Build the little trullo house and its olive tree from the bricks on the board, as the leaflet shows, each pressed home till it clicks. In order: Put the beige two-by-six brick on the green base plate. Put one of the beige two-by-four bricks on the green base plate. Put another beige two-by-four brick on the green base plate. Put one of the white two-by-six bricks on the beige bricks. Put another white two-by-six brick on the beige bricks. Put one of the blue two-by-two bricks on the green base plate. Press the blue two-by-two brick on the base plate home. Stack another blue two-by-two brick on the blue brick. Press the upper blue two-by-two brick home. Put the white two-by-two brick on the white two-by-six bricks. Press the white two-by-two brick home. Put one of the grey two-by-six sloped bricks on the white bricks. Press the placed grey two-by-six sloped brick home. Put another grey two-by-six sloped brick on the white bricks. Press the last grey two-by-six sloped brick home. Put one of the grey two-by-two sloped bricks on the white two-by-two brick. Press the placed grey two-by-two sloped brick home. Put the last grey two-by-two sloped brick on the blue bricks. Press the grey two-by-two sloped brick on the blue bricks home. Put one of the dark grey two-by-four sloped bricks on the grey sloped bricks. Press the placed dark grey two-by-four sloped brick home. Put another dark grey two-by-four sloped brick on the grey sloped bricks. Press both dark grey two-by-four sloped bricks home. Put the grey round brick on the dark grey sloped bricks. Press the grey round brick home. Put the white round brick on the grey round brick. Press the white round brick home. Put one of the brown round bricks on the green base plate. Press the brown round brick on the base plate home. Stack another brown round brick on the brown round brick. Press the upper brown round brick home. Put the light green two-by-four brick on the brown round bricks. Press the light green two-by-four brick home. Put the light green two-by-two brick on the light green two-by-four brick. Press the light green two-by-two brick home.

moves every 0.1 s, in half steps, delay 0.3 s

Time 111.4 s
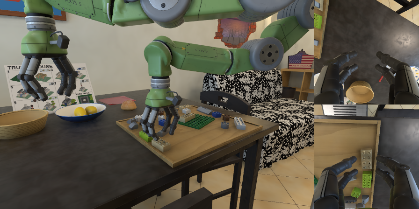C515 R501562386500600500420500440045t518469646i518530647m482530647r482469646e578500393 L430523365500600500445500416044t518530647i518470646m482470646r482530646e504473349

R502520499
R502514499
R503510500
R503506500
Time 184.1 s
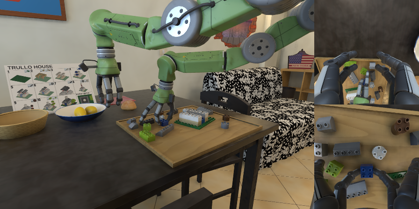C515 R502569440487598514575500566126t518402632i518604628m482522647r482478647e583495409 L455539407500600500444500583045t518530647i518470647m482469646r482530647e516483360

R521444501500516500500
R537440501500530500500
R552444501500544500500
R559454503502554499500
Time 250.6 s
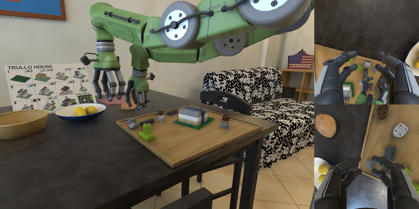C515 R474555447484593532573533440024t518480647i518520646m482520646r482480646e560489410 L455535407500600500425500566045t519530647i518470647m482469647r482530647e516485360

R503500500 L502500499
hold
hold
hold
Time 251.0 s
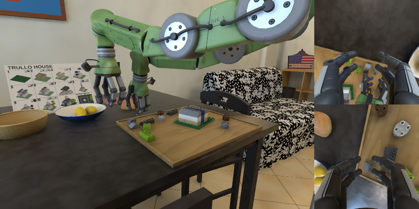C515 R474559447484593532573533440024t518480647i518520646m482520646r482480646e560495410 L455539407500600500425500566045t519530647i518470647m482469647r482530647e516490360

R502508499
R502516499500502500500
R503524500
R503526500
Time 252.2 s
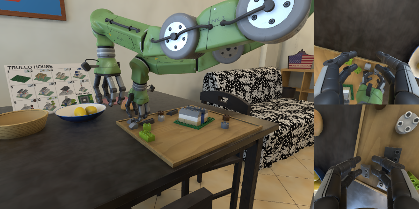C515 R474567447485593532572533439024t518480647i518520646m482520646r482480646e558495410 L455539407500600500425500566045t519530647i518470647m482469647r482530647e516490360

Rt500506500i500495500m500493500r500507500
hold
hold
Rt500501500
Rm500498500r500502500
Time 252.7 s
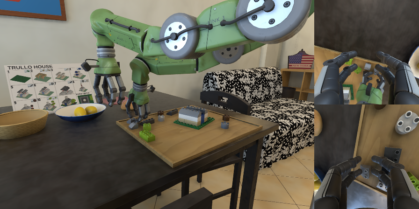C515 R474568447485593532572533439017t518484647i518517647m482516647r482484647e558495411 L455539407500600500425500566045t519530647i518470647m482469647r482530647e516490360

Rm500497500r500503500
Rm500496499r500505499
Rm500495499r500506499
Rm500494498r500506498
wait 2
R503490500
R504478499
R508458501
R518444500
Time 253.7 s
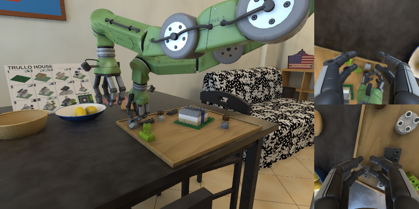C515 R474567447485593532572533439014t518485647i518515646m482513647r482487647e558495411 L455539407500600500425500566045t519530647i518470647m482469647r482530647e516490360

R538434502
R559432506
R576436508500498500500
R587444509
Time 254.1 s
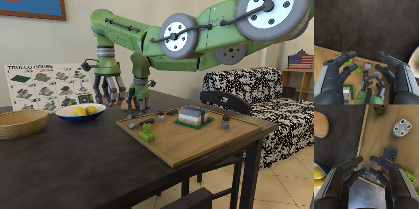C515 R477558447484593532572533439014t518485647i518515646m482513647r482487647e564498410 L455539407500600500425500566045t519530647i518470647m482469647r482530647e516490360

R596456510
R599464510500500497500
R601472510500498497500
R603478509
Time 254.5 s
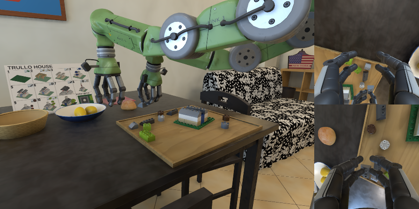C515 R492546448483593532572534440014t518485647i518515646m482513647r482487647e578504409 L455539407500600500425500566045t519530647i518470647m482469647r482530647e516490360

R606484509
R606490509499500496500
R600500509499498496500
R589510507
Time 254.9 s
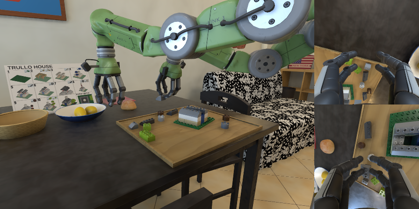C515 R511541450482593532573534441014t518485647i518515646m482513647r482487647e591508407 L455539407500600500425500566045t519530647i518470647m482469647r482530647e516490360

R573518507
R559524506
R537528504
R518528500
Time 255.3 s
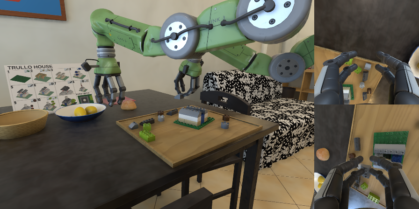C515 R531540451483593531574533442014t518485647i518515646m482513647r482487647e607511403 L456539407500600500425500566045t519530647i518470647m482469647r482530647e516490360

R507522499
R504516499500498500500
R502510499
R502506499
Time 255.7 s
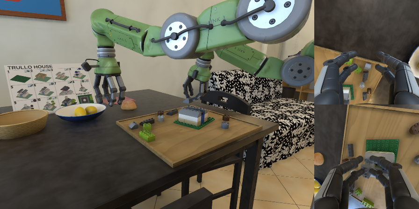C515 R539546452484594531574533442014t518485647i518515646m482513647r482487647e614513401 L456539407500600500425500566045t519530647i518470647m482469647r482530647e515490361

R502504499
hold
hold
R502500499
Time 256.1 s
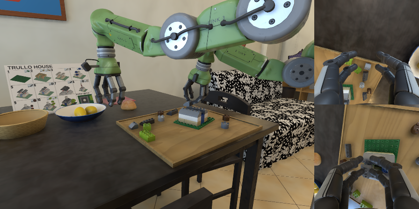C515 R539548452484594531575532442014t518485647i518515646m482513647r482487647e615514400 L455539407500600500425500566045t519530647i518470647m482469647r482530647e516491361

hold
hold
hold
R500500500506500498500
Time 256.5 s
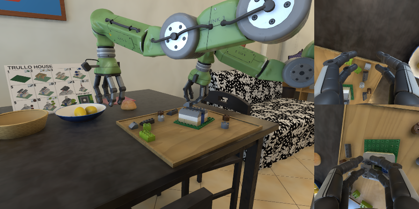C515 R539549452484594531575532442014t518485647i518515646m482513647r482487647e615514400 L455539407500600500425500566045t519530647i518470647m482469647r482530647e516491361

R499502498512500495500
R497504497512498495500
R499504498509498495500
R500504500
R502506499
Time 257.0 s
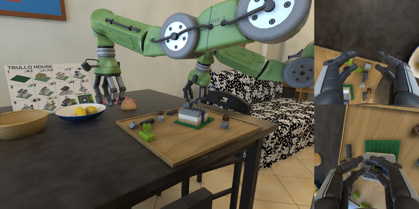C515 R539549452485592535575534444014t518485647i518515646m482513647r482487647e615514400 L455539407500600500425500566045t519530647i518470647m482469647r482530647e516491361

hold
hold
R500500497
Re503494497
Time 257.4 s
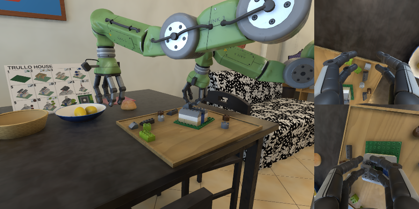C515 R539551452487591539577534446014t518485647i518515646m482513647r482487647e615515400 L455539407500600500425500566045t519530647i518470647m482469647r482530647e516491361

R500502497
R502504499498500501500
R504506502495500507500
R505506503492500509500
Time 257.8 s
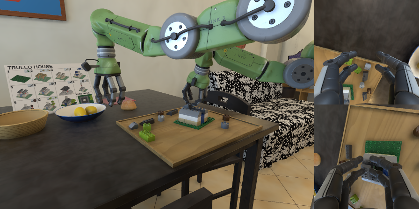C515 R538551452487591539577534446014t518485647i518515646m482513647r482487647e615515400 L455539407500600500425500566045t519530647i518470647m482469647r482530647e516491361

R507506502489500509500
R504506502491500508500
R504504502
R503502500
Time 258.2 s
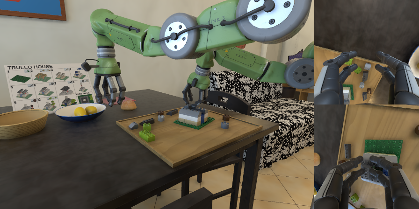C515 R539552452483592535575535444014t518485647i518515646m482513647r482487647e617515399 L455539407500600500425500566045t519530647i518470647m482469647r482530647e516491361

hold
hold
hold
R503504500
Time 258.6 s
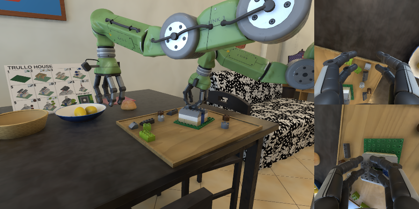C515 R539553453481593532574535443014t518485647i518515646m482513647r482487647e618515399 L455539407500600500425500566045t519530647i518470647m482469647r482530647e516491361

R503508500502498499500
hold
R502504499
hold
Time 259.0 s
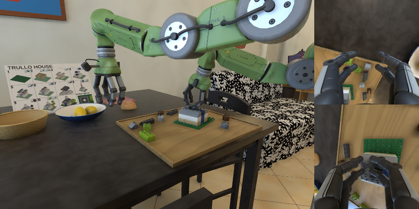C515 R539554453481593532574535443014t518485647i518515646m482513647r482487647e618516399 L455539407500600500425500566045t519530647i518470647m482469647r482530647e516491361

R502504499
hold
R500502500
hold
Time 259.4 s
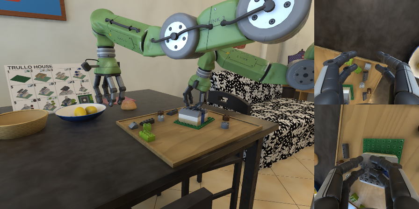C515 R539555453481593532575535444014t518485647i518515646m482513647r482487647e618516399 L455539407500600500425500566045t519530647i518470647m482469647r482530647e516491361

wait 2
Rm500500499r500500499
R503500500m500499500r500501500
Rt500499500i500501500m500501500r500499500
Rt500498500i500502500m500502500r500499500
Rt500497500i500503500m500503500r500498500
Rt500497500i500503500m500503500r500497500
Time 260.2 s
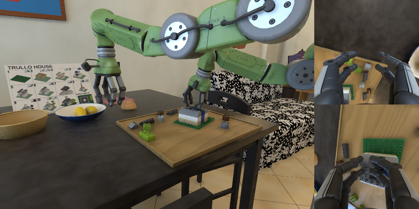C515 R539555453481593532575535444014t518485647i518515646m482514647r482486647e618516399 L455539407500600500425500566045t519530647i518470647m482469647r482530647e516491361

Ri500501500r500497500
R502498499
Rm500501500
hold
R502498499m500501500r500499500
R502496499
R502494499
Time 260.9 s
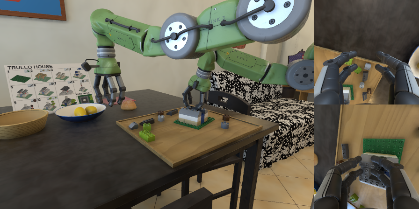C515 R539555453481593532575535444020t518481647i518518646m482518647r482483647e618516399 L455539407500600500425500566045t519530647i518470647m482469647r482530647e516491361

R502488499
R500484500497502497500t500501500
R498482501495504491500
R496484501489506480500
R491490502483508467500
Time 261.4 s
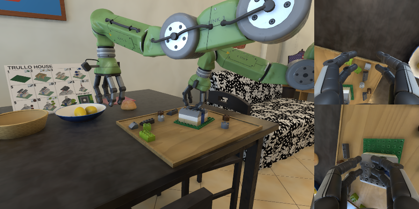C515 R539554453481593532575535444020t518481647i518518646m482518647r482482647e618516399 L455539407500600500425500566045t519530647i518470647m482469647r482530647e516491361

R487496503477510459500
R484498503475512453500
R484498503474514452500
R486498501475512453500
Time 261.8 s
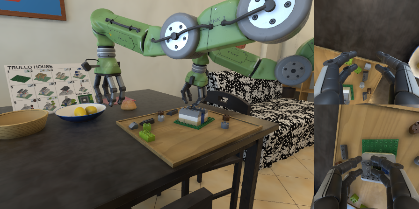C515 R538552453495597526576520439019t518482647i518518646m482518647r482482647e608512404 L456538407500600500425500566045t519530647i518470647m482469647r482530647e516491361

R493500501480510462500
R497500500485506476500
R502500499491504486500
hold
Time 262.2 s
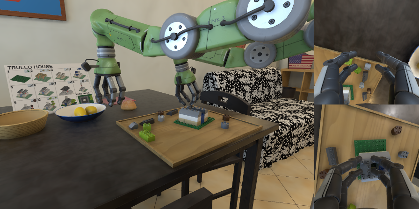C515 R536552453530595506571482432019t518482647i518518646m482518647r482482647e586498415 L455539407500600500425500566045t519530647i518470647m482469647r482530647e516491360

hold
hold
hold
Rt500510500i500490500m500490500r500510500
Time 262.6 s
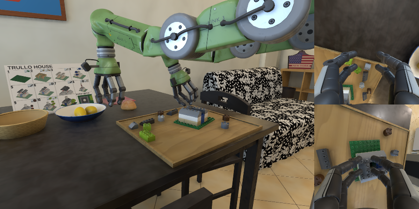C515 R535551453542591498565469431019t518482647i518518646m482518647r482482647e578491419 L455539407500600500425500566045t519530647i518470647m482469647r482530647e516491360

hold
hold
hold
Ri500499500
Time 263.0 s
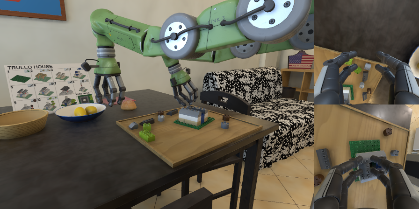C515 R535552453541591498565469431011t518487647i518514647m482515647r482485647e578491419 L455539407500600500425500566045t519530647i518470647m482469647r482530647e516491360

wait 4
R504502499
R506506498
R506510498
R504512499
